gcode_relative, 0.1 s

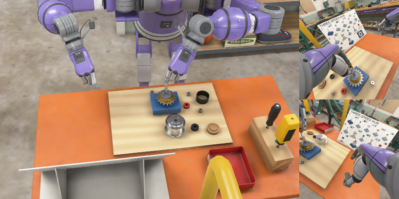R 474 -324 158, -5 26 -97, 98 18 0, 33, tips 15 14 109, 15 81 110, 6 43 74, -10 40 66. L 495 -59 172, -13 -28 -95, -91 42 0, 3, tips 15 -33 125, 16 -58 126, 6 -44 65, -10 -42 57. Camera 1424 -242 1119, -66 8 -75, 10 99 2

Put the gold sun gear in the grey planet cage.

T1 G91 G1 X0.0 Y0.0 Z0.0 A0.0 B0.0 C0.0 S33.3
T2 G91 G1 X0.0 Y0.0 Z-1.7 A0.0 B0.0 C0.0 S0.0
